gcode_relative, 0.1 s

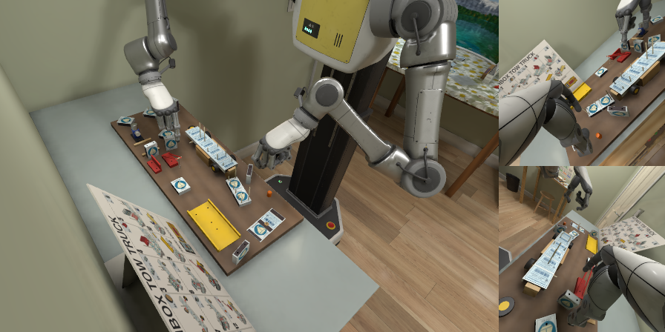R 571 -171 954, 0 5 -100, 13 99 4, 59, tips 10 -1 134, 16 103 135, 7 47 80, -11 43 71. L 442 156 985, 0 0 -100, -98 20 0, 22, tips 15 -24 122, 17 -78 123, 7 -47 80, -10 -43 71. Base. Camera 879 525 1535, -49 -51 -70, -77 64 7

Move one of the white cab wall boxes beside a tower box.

T1 G91 G1 X1.5 Y-3.2 Z-2.9 A0.1 B0.0 C-1.5 S59.6
T2 G91 G1 X0.0 Y0.0 Z0.0 A0.0 B0.0 C0.0 S22.1
